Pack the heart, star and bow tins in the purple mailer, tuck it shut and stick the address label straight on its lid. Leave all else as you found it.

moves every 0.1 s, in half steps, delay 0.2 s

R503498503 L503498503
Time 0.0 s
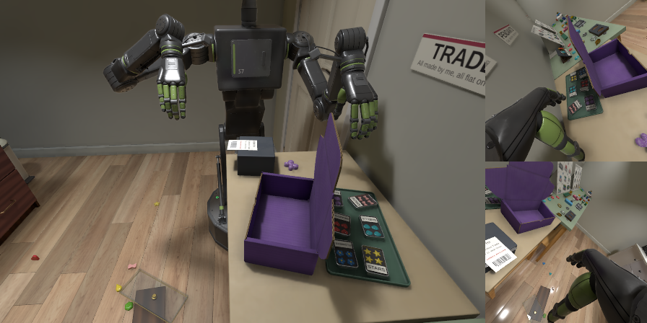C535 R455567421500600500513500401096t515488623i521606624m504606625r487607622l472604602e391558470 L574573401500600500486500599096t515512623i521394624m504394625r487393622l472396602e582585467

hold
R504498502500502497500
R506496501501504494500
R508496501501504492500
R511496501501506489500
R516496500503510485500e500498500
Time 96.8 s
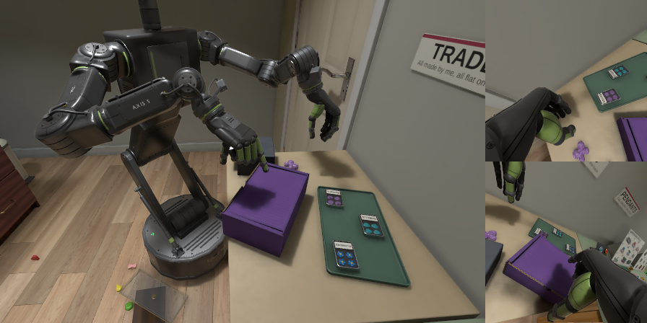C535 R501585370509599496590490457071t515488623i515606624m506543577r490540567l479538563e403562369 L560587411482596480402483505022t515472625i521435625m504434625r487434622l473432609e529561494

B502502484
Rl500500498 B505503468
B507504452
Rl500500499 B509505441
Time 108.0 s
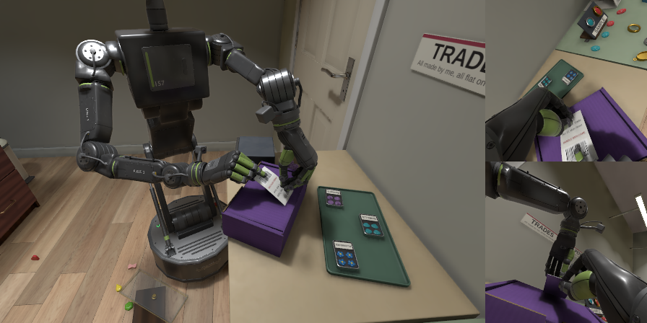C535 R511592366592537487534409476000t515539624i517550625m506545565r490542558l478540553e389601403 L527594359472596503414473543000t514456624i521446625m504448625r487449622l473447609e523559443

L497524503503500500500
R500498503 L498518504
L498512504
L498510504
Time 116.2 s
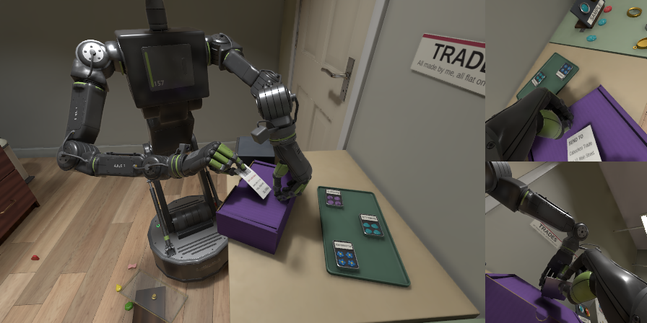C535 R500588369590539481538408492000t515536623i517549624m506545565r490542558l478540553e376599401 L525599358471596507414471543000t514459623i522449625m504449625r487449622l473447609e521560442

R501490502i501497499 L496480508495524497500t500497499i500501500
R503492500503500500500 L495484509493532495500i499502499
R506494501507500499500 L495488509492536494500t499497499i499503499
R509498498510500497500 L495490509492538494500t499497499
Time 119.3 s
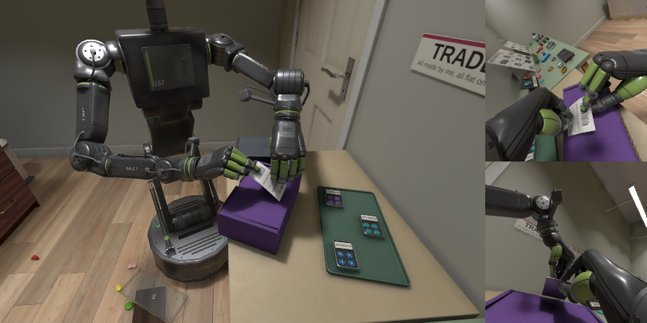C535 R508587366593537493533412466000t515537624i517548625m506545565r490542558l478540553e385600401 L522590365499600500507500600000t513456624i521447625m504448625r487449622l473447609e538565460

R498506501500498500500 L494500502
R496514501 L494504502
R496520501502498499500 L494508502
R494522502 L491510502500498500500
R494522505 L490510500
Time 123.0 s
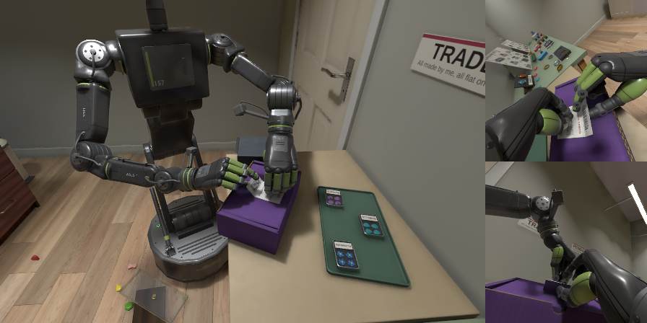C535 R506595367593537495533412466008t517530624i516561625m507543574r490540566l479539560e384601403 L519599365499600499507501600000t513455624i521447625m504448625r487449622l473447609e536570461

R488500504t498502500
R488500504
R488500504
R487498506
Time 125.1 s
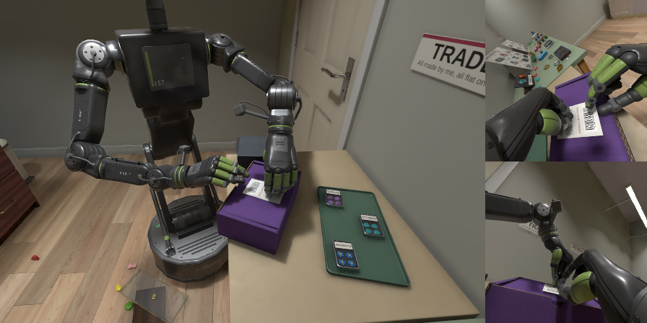C535 R500595369593537494533411468005t515532624i516561625m507543574r490540566l479539560e378602404 L519599365496600499506501600000t513455624i521447625m504448625r487449622l473447609e536570461

R466502509471498506500 L501504504503500523500i498515493e503500503
R461508509470498504500 L501502504502500522500
R463516505474498503500 L499504506503500516500
R466530499484500503500 L498504504502500509500
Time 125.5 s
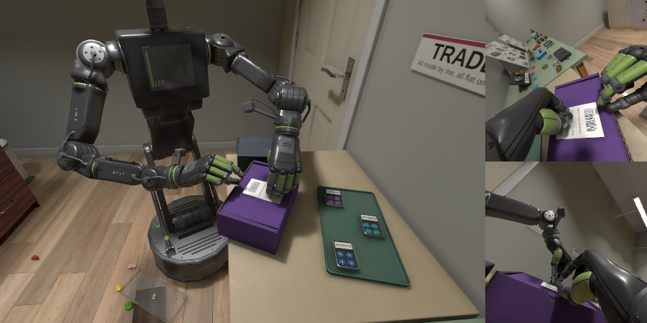C535 R495596370591539489537409483005t515532624i516561625m507543574r490540566l479539560e371601403 L520599364483599500506501600000t513452623i519446626m504448625r487449621l473447609e537570461

R471542496491500502500 L498506504
R484544490
R496540488 Lt505480490i501514494m500506497
R507530489 Lt503489495i501509497m500503499
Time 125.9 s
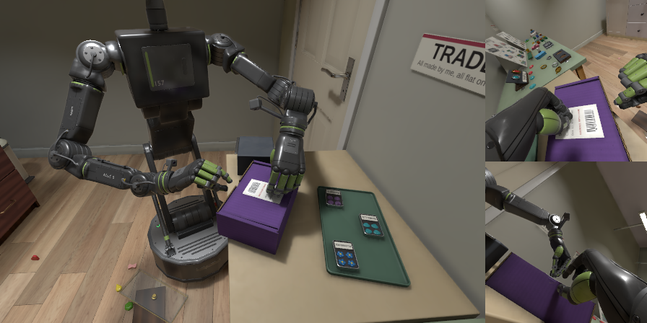C535 R488603369591539485539408494005t515532624i516561625m507543574r490540566l479539560e367601405 L520598365478598500506501600000t513452623i520447626m504448625r487450621l473447609e537570461

R514520491 L497506505t502498498i501503499m499501500
R511510494 L491506508502500499500t501502500i499501500m500499501
R504502499 L485506510502500493500t501501499m500499500
L473506514500500487500
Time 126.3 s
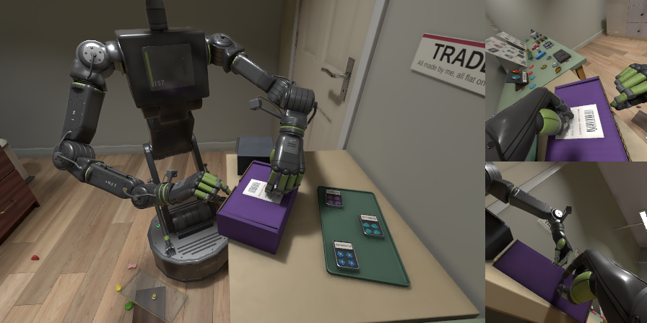C535 R490609367591539485538408494004t515532624i516560625m507543574r490540566l479539560e370602405 L519598365479598500506501600000t514454623i522447626m503448625r487450621l473447609e537571462

L463506518500500484500i500501499
Ri499502501 L457506520500500484500
L457506520499500483500m500499501
L464504516500500484500
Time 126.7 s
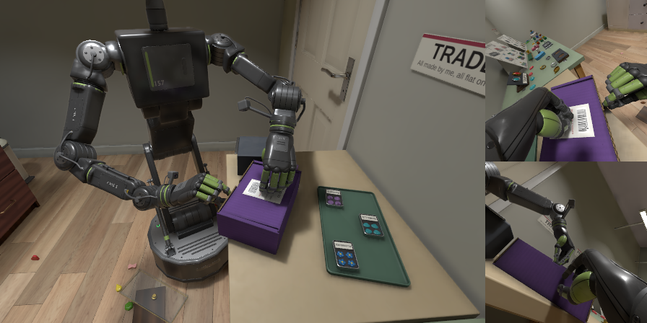C535 R490610367591539485538408494005t515532624i516560625m507543574r490540566l479539560e370602405 L513599368490599500506501600000t514455622i522447625m504448624r487449622l473447609e537572463

L473502511501500489500
L484502508501500494500m500500501
Ri499502501 L489500506502500496500i499501500
R501498502 L494492505500500497500
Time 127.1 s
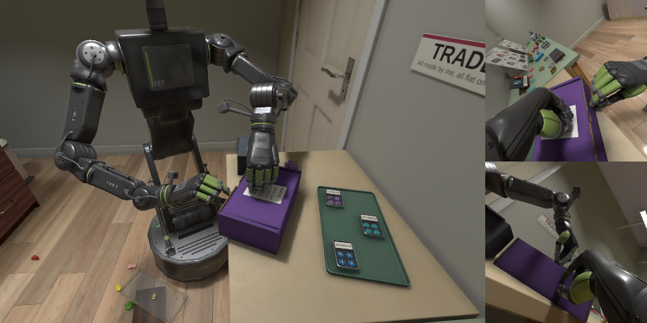C535 R490610367591539485538408494005t515532624i515561625m507543574r490540566l479539560e370602405 L508599370499600500506500600000t514455622i522447625m504448625r487449622l473447609e537572462

R503498500 L495482504
R506498498i500501500 L500476503
R510498497i500499499 L501474502
R519498492 L501470502
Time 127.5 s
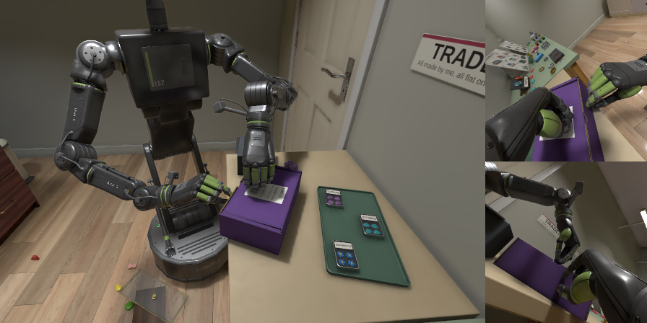C535 R490610366591539485539408493006t515532624i515562626m507543574r490540566l479539560e371602405 L507597370500600500506500600000t514455622i522447626m504448625r487449622l473447609e537571462

R528498487 L503466500t501498500
R531498485 L503472500
R528498487 L501482502
R519498492
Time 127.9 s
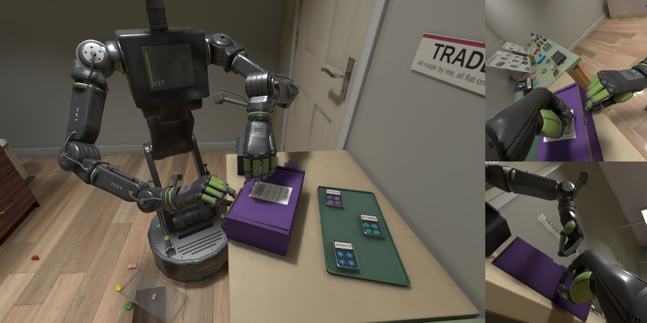C535 R496610363591539485538408493005t515532624i515561625m507544574r490540566l479539560e377601403 L508591370500600500506500600000t514455623i522447626m504448625r487449622l473447609e537568460

R510496497
R503496497i500501500
R500498500
hold
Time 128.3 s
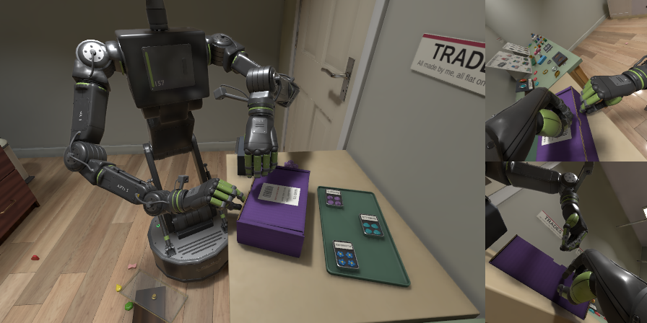C535 R499610362591539485538408493005t515532624i515561625m507544574r490540566l479539560e381600402 L508590370500600500506500600000t514455623i522446626m504448625r487449622l473447609e537568460

hold
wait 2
R491496502t500488500i499514500 L500490510t501501500i500500499m500499500r500499500l499499500
R481494502t500487500 L501482520t500509501i500493501m500493500r500492501l499492501
R467486504 L502470534t500518501i500485501m500484501r500484501l500487501
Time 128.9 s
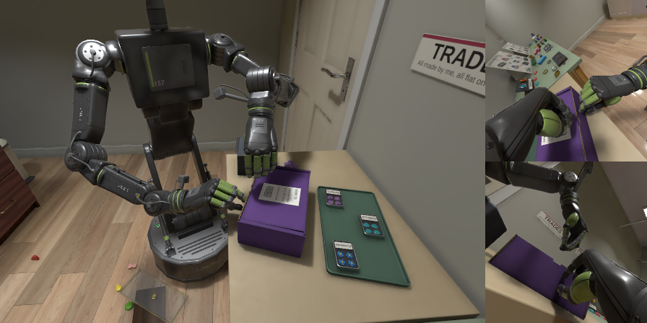C535 R499610362591539485538408493006t515532624i516562625m507544574r490540566l479539560e380600402 L508590370500600500506500600000t514455623i522446626m504448625r487449622l473447609e538568460

R456476503i500503500 L504460546t500520501i500485501m501487500r501487500l500484500
R449464500 L506452555m500490500r501492499l501490499
R449456498 L506452555t501506500i500496499r500495499l500494499
R452454495 L505460547
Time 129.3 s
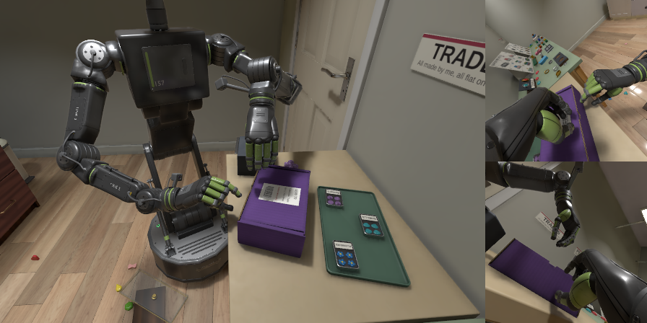C535 R491606362591539485539408493024t515520624i515575625m507544574r490540566l479539560e371599401 L509583378500600499505501600025t514473624i522432626m504434626r488435622l472432610e542566465

R458458496 L503470536t501499500i499500499
R472470497 L502482522r500499500
R484482500 L502490512
R493490501
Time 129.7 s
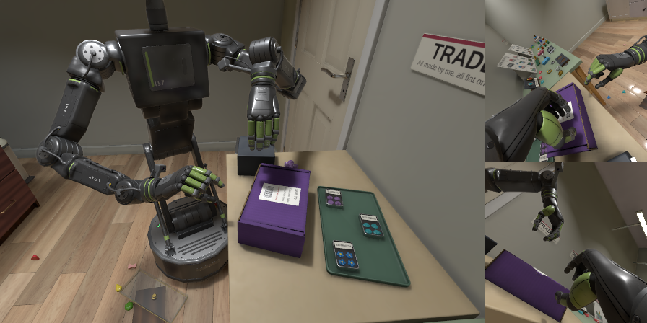C535 R481597361591539485539408494025t515519624i515574625m507544574r490540566l479539560e361595400 L510575387500600499505501600030t515476624i521430625m504431626r487431621l472428609e545563469

hold
hold
hold
hold
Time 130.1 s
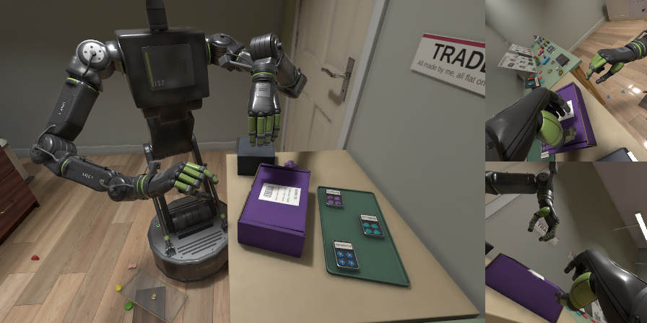C535 R480596360591539485539408494025t515519624i515574625m507544574r490540566l479539560e360594399 L510575387500600500506500600030t515475624i521430625m504431626r488431621l472428609e545563469

hold
R500498503
hold
hold
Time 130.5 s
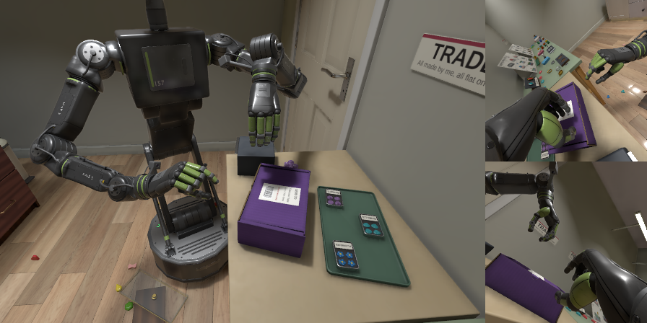C535 R480596360591539485539408494025t515519624i515574625m507544574r490540566l479539560e361594399 L510575387500600500506500600030t515475624i521430625m504431626r488431621l472428609e545563469

hold
hold
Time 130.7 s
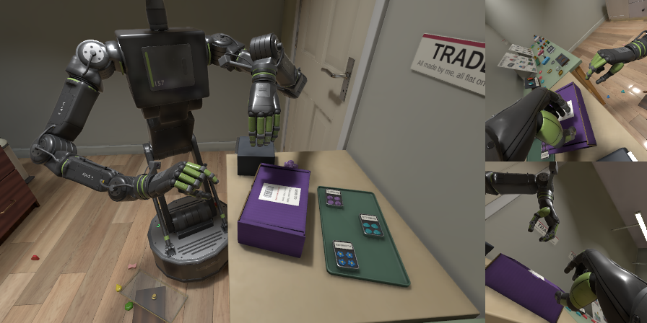C535 R480596360591539485539408494025t515519624i515574625m507544574r490540566l479539560e361594399 L510575387500600500506500600030t515475624i521430625m504431626r488431621l472428609e545563469

R500498503
done
